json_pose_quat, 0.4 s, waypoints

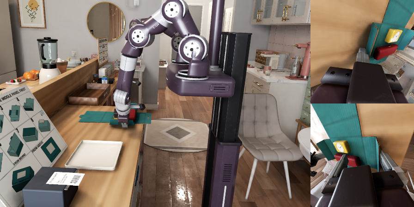R 386 -288 45, -1 50 -87, 0 -87 -50, 94. L 347 -27 18, 0 -58 -82, 0 -82 58, 0. Base. Camera 216 1204 498, -1 -96 -28, -100 0 4
{"right": {"position": [0.386, -0.288, 0.045], "rotation": [0.257, -0.966, -0.002, 0.002], "gripper": 0.094}, "left": {"position": [0.347, -0.027, 0.018], "rotation": [0.302, 0.953, 0.002, 0.001], "gripper": 0.000}, "base": [0.000, 0.000, 0.000]}

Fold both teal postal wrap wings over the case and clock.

{"right": {"position": [0.386, -0.272, 0.051], "rotation": [0.179, -0.984, -0.002, 0.003]}, "left": {"position": [0.347, -0.039, 0.033], "rotation": [0.227, 0.974, 0.006, 0.005]}}
